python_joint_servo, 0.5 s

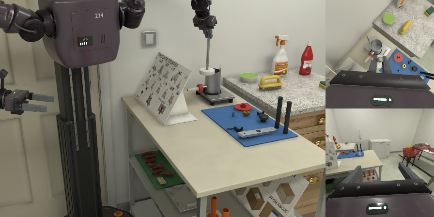R joints -14 118 -62 124 63 41 -113, 340 -283 336, 54 83 -14, 84 -53 12, 110. L joints 55 147 -70 115 -74 -7 -4, 65 695 394, -18 51 -84, 94 33 0, 14. Torso joints 909. Base. Camera 1532 -673 821, -74 54 -39, 59 81 0
right.servo_j([-0.245, 2.059, -1.089, 2.165, 1.097, 0.712, -1.965])
right.gripper.move(0.110)
left.servo_j([0.960, 2.560, -1.227, 2.007, -1.289, -0.128, -0.065])
left.gripper.move(0.014)
torso.move(0.909)
base.move(0.000, 0.000, 0.000)

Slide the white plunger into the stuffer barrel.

right.servo_j([-0.244, 2.061, -1.090, 2.165, 1.098, 0.712, -1.961])
left.servo_j([1.051, 2.479, -1.345, 1.622, -1.217, -0.131, -0.389])
left.gripper.move(0.007)
